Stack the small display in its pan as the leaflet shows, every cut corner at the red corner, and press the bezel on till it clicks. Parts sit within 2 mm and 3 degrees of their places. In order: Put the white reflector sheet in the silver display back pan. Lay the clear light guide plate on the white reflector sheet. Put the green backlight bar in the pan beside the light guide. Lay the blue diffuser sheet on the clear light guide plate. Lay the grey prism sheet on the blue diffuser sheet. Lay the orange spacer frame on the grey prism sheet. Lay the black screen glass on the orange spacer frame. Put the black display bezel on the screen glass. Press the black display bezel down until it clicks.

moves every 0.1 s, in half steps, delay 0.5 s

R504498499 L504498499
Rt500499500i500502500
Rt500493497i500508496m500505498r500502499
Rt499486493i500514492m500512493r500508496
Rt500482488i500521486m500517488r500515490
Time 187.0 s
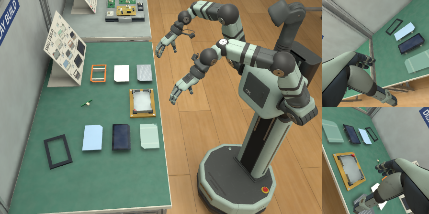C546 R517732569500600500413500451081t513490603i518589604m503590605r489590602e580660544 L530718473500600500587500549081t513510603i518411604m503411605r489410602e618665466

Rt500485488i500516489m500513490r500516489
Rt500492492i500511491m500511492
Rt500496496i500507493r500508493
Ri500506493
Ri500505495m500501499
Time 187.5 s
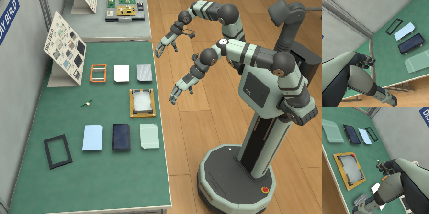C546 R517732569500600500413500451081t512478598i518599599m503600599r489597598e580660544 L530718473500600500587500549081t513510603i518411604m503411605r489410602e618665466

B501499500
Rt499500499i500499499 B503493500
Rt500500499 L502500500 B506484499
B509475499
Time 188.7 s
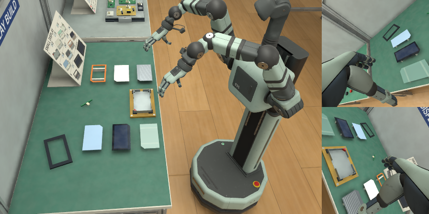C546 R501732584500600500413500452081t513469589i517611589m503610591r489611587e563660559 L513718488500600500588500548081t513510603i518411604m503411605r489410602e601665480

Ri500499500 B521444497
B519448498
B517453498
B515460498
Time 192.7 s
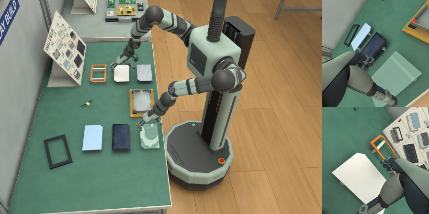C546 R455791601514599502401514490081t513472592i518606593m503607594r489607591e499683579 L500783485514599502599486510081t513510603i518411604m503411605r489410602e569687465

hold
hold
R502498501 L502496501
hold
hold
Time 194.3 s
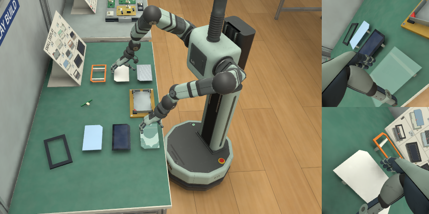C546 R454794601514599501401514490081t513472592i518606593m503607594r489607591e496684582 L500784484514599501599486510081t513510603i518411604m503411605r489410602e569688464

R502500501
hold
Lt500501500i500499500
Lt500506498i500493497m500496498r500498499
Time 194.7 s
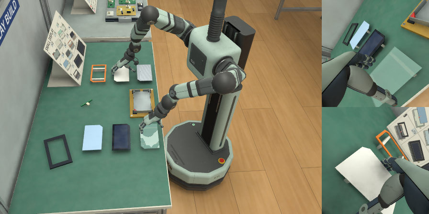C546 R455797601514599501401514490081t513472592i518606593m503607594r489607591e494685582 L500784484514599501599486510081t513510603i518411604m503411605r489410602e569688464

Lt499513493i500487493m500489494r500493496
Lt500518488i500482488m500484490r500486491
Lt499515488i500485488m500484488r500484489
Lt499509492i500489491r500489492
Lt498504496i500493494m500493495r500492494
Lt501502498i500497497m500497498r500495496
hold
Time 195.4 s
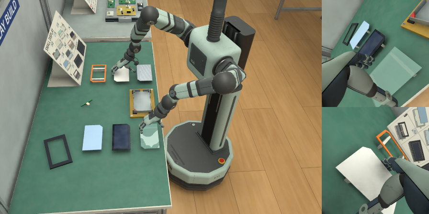C546 R455797601514599501401514490081t513472592i518606593m503607594r489607591e494685582 L500784484514599501599486510081t512519600i518404601m503404602r489406600e569688464

Rt504504505 Li500501499
Rt505513509
Rt504516510
Rt495516507
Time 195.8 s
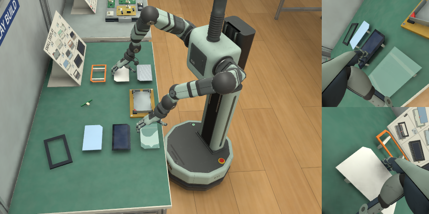C546 R455797601514599501401514490081t513472592i518606593m503607594r489607591e494685582 L500784484514599501599486510081t511531590i518389591m503390592r489391590e569688464

Rt493524506
Rt494529505
hold
Rt500514501
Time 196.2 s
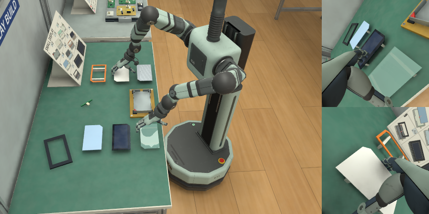C546 R455797601514599501401514490081t516479599i518606593m503607594r489607591e494685582 L500784484514599501599486510081t513531589i518390590m503389591r489389588e569688464

Rt502507500
Rt503505500i500497502
hold
Rt501504500
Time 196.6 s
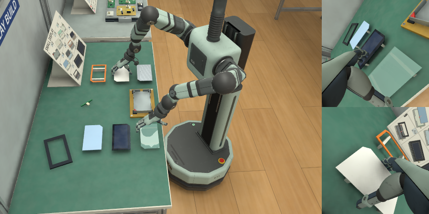C546 R455797601514599501401514490081t510506606i518607593m503607594r489607591e494685582 L500784484514599501599486510081t513531589i518390590m503389591r489389588e569688464

hold
Rt490506499
hold
Rt492507499
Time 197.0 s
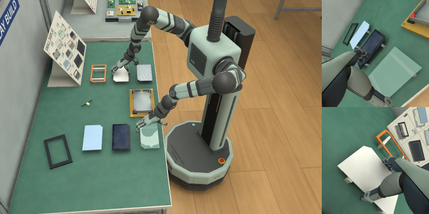C546 R455797601514599501401514490081t512509606i518608592m503607594r489608591e494685582 L500784484514599501599486510081t513531589i518390590m503389591r489389588e569688464

Rt496508499
R500494502t498508500i500498501
R502484501t498508500m499500500r499498501
R502474501
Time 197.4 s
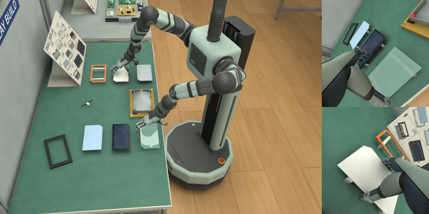C546 R455797601514599501401514490081t508509606i518608592m503607594r489608591e494685582 L500784484514599501599486510081t513531589i518390590m503389591r489389588e569688464

R502466500
R500470502
R502484501
hold
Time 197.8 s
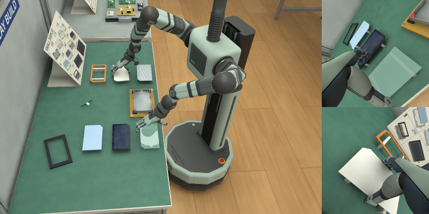C546 R455796602514599501401514490081t501509605i518608592m503608594r489609590e495684582 L500784484514599501599486510081t513531589i518390590m503389591r489389588e569688464

hold
R500500502
hold
hold
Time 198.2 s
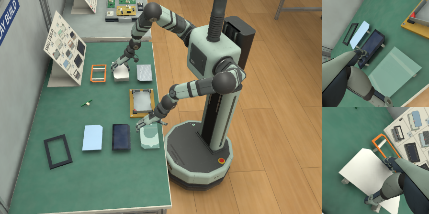C546 R455790602513599501401513490081t500510605i518608592m502608594r489609590e498680583 L501784484514599501599486510081t513531589i518390590m503389591r489389588e569688464

hold
hold
R501500504e496494516
Re491480546
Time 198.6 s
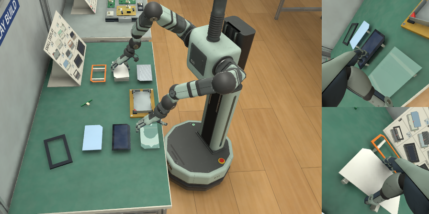C546 R455790601513599501401514490081t500510605i518608592m502608594r489609590e498680583 L500784484514599501599486510081t513531589i518390590m503389591r489389588e569688464

R502500501e488472569
Re487474580
R502500501e486480584
Re486488584
Re486496584
Re486504586
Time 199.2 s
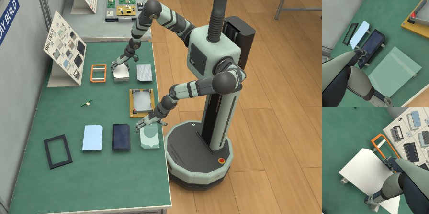C546 R455791602513599501401513490081t500510605i518608592m502608594r489609590e497676592 L500784484514599501599486510081t513531589i518390590m503389591r489389588e569688464

R502500500e486512586
Re486520582
Re487526582
Re486534578
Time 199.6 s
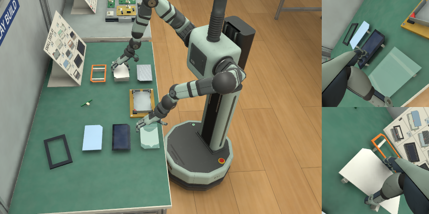C546 R455791602513599501401513490081t500510605i518608592m502608594r489609590e494673610 L500784484514599501599486510081t513531589i518390590m503389591r489389588e569688464

R504500499e488540575
Re488546569
Re489552565 Lm500501500r500501500
R502496501e493538545 L500510502t500497503i500504503m500504503r500504503
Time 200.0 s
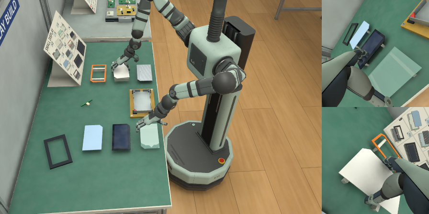C546 R455791602513599501401513490081t500510605i518608592m502608594r489609590e492677629 L500784484514599501599486510081t513531589i518390590m503389591r489389588e569688464

R502490501e499514519 L500528502502500500500t500496503i500502502m500502501
R508490490 L500538502t500487508i500507505m500504502
R516494475 L500538500t500499501i500501501m500501501
R526498456500502500500 L502528500t500495503i500504502m500502501
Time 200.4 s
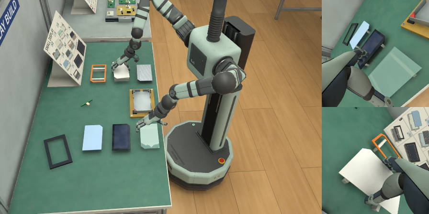C546 R455791602513599501401513490081t500510605i518608592m502608594r489609590e490686645 L500784484514599501599486510081t513531589i518390590m503389591r489389588e569688464

R537498441 Lt500485508i500509505m500506503
R546498427500504500500 Lt500503499i500499500m500499500
R551498417 Lt500496502i500503502m500502501
R556498412498504500500 Lt500511493i500494497m500497499
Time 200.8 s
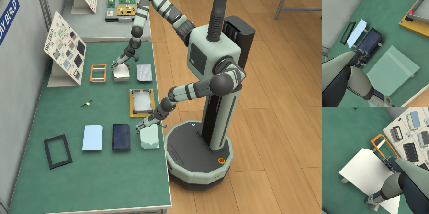C546 R456789600513599501401513490081t500510605i518608592m502608594r489609590e490687645 L500790485515599502598485509081t513524594i518395593m503393593r489393591e566692463

R556498410498504500500 L502498500
R556498412499504502500
R554498412499504502500e528502390
R554498410498504500500e531508402
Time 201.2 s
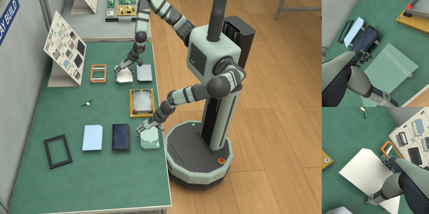C546 R463789587513599500401513492081t500510605i518608592m502608594r489609590e486682624 L500792485515599502598485510081t513519598i518398596m503395595r489393591e565693463

R554500410498504500500e537510408
R551500417498504500500
R546502427498504500500
R535508444
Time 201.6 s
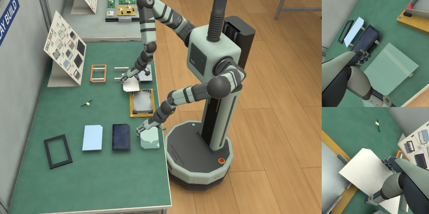C546 R475789567512599499401512495081t500510605i518608592m502608594r489609590e491680598 L500792485514599502598485510081t513527593i518394593m503394594r489393591e565693463

R522516466498502500500
R510514483
hold
hold
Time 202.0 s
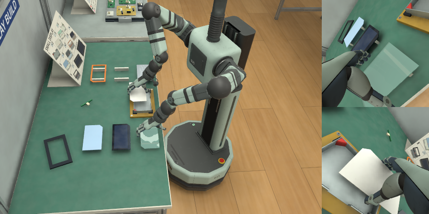C546 R486790548512599498401512498081t500510605i518608592m502608594r489609590e499682580 L500792484514599502598485510081t513527592i518394593m503394594r489393591e565693463

R501498504
hold
R500500502
R501504504
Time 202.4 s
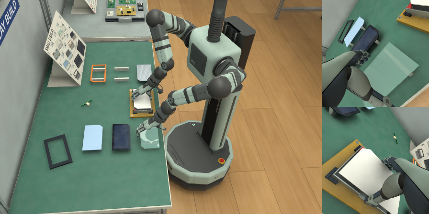C546 R490792540512599497401512499081t500510605i518608592m502608594r489609590e501685574 L500792484514599502598485509081t513527592i518394593m503394594r489393591e565693463

R503508503
R503506503
R503504503
R503506503
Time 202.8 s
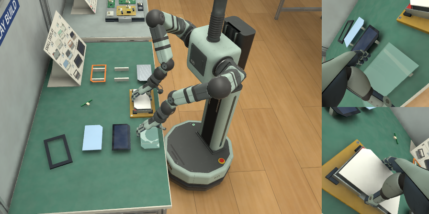C546 R490792540512599497401512499081t500510605i518608592m502608594r489609590e501685574 L500792485514599502598485509081t513527592i518394593m503394594r489393591e565693463

R500506502
R500506502
R500506502
R500506502
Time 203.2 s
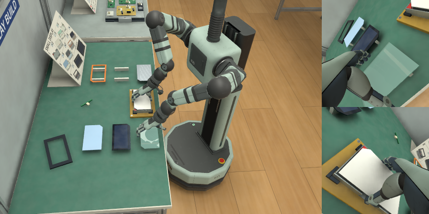C546 R491794541512599497401512499081t500510605i518608592m502608594r489609590e501686573 L500792484514599502598485510081t513527592i518394593m503394594r489393591e565693463

hold
hold
Rt504506501
Rt502503500i500499500r500499501
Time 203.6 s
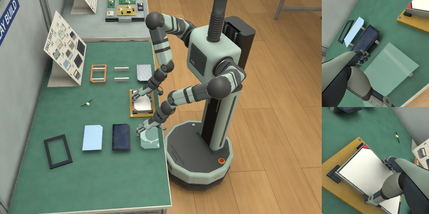C546 R491796541512599497401512499081t500510605i518608592m502608594r489609590e500688572 L500792484514599502598485510081t513527592i518394593m503394594r489393591e565693463

Rt499500500i500501500r500501500
Rt498499499m500501499r500501499
Ri500501500r500501499
Rt500499500i500501499m500502499r500501498
Rt501493499i500501498m500502498
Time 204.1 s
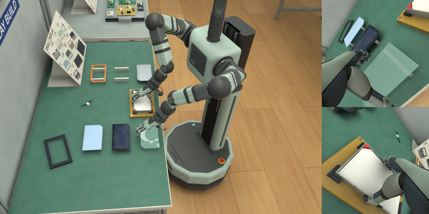C546 R491796540512599497401512499081t501509605i518608592m502608594r489609590e500688572 L500792485514599502598485510081t513527592i518394593m503394594r489393591e565693463

Rt503487498m500501499
Rt505482496i500499500r501500500
Rt507479494i500499501m501498501r501499501
Rt508480493i500498502m501497502r501498502
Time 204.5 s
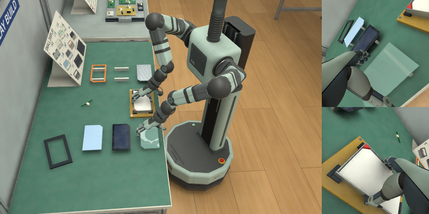C546 R491796540512599497401512499081t500508604i518609591m502609593r489611589e500688572 L500792485514599502598485509081t513527592i518394593m503394594r489393591e565693463

Rt507484493i500497503r500497503
R497498503t505489494r500497503 L500500502
R495498503m500499501 L500502502
R492494502t501497498 L502504501498500500500
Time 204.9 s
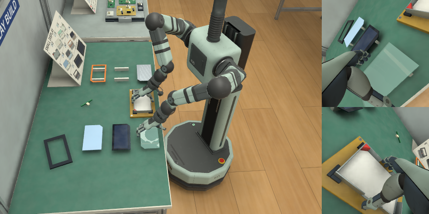C546 R491796540512599497401512499081t504494602i518609590m502610592r489611587e500688572 L500792485514599502598485509081t513527592i518394593m503394594r489393591e565693463

R494490501t501498499 L503504503
R499478502 L503504503
R499468502 L500504502
R484456502500494500500 L502504501498500500500
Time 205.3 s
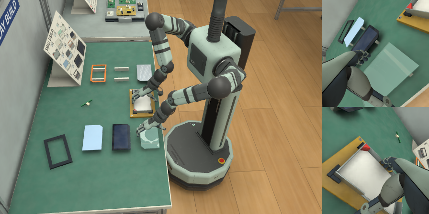C546 R490796541512599497401512499081t512475594i518607593m503607593r489608591e500688572 L500792484514599502598485510081t513527592i518394593m503394594r489393591e565693463

R465452501500488502500 L503506503
R434466500500480502500 L501506504
R407484499499472502500 L500506502
R392494498499468504500 L500504502
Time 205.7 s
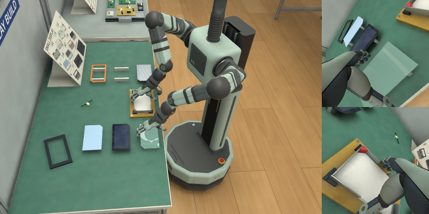C546 R489793540512599497401512499081t513473593i518606593m503607594r489607591e501685575 L500794485514599502599486510081t513527592i518394593m503394594r489393591e565694463

R390496499499468504500 L500504502
R394496498499468504500 L502504501
R394496498500468506500
R392496498500466506500 L503502503
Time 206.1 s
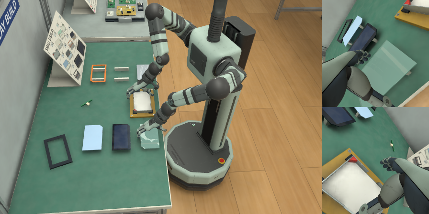C546 R478785540511599498401511488081t513473593i518606593m503607594r489607591e496681586 L501795485514599501599486510081t513527592i518394593m503394594r489393591e564694463

R394498498499466504500 L503504503
R394498498497468505500
R396498497497468505500 L502502501
R402496496497470505500
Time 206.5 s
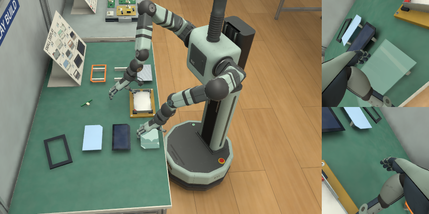C546 R454784539508600500407507465081t513473593i518606593m503607594r489607591e488685596 L501796484514599501599486510081t513527592i518394593m503394594r489393591e564695463

R411496498497472505500 L502502501
R432496499499478502500
R450496498499486502500
R475498500499492502500 L502500500
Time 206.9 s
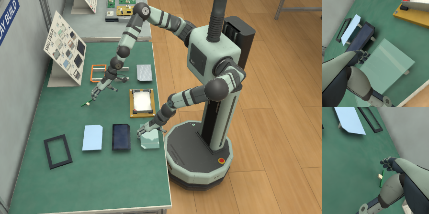C546 R430784539504600501418504443081t513473593i518606593m503607594r489607591e482693600 L501797485514599501599486510081t513527592i518394593m503394594r489393591e563696463

R494498501
hold
L502498501
hold
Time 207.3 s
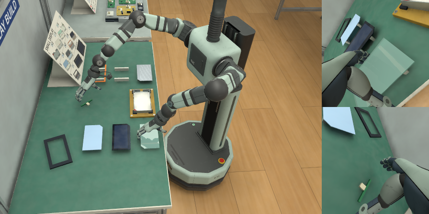C546 R412783538502600501430502429081t513473593i518606593m503607594r489607591e478704598 L501798485514599501599486510081t513527592i518394593m503394594r489393591e563696463

hold
hold
R502498500
hold
